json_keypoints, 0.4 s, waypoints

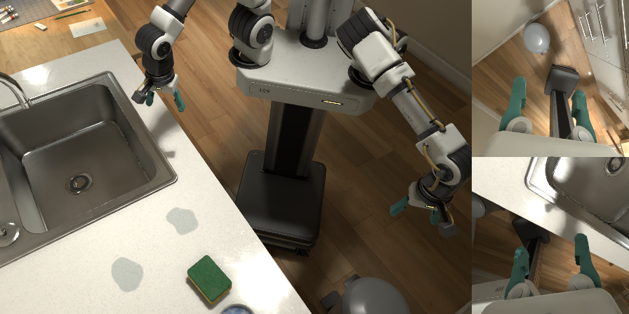R 336 -347 1096, 0 0 -100, 0 -100 0, 72. L 495 289 1064, 0 0 -100, 0 -100 0, 72. Camera 982 -21 1828, -58 -12 -81, -23 97 2
{"right": {"points": [335.9, -347.1, 1216.0, 335.6, -301.1, 1096.1, 335.7, -393.1, 1096.0]}, "left": {"points": [495.4, 288.9, 1184.4, 495.2, 243.0, 1064.4, 495.2, 335.0, 1064.4]}}

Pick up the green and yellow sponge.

{"right": {"points": [430.8, -288.5, 1180.2, 439.0, -238.6, 1062.1, 469.1, -325.5, 1063.3]}, "left": {"points": [495.1, 289.0, 1184.1, 495.0, 243.0, 1064.1, 495.0, 335.0, 1064.1]}}
